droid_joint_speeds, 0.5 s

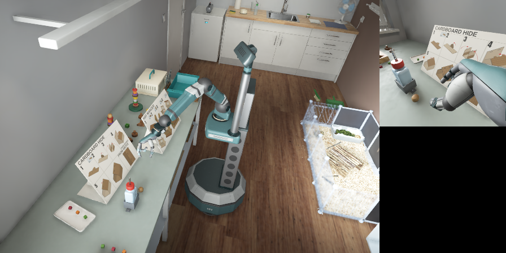R joints -57 37 82 10 54, 429 644 950, -19 60 -78, 95 30 -1, 28, tips 15 17 124, 15 77 125, 6 44 74. Torso joints 514. Base. Camera -22 1747 2074, 14 -79 -60, -97 -23 8

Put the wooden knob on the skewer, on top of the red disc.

[-0.15, 0.53, -0.47, -0.08, 0.03, 0.70, 0.000, 0.000, 0.000, 0.000, 0.000, 0.000, 0.000, 0.000, 0.000, 0.000, 0.000, 0.000, 0.000]
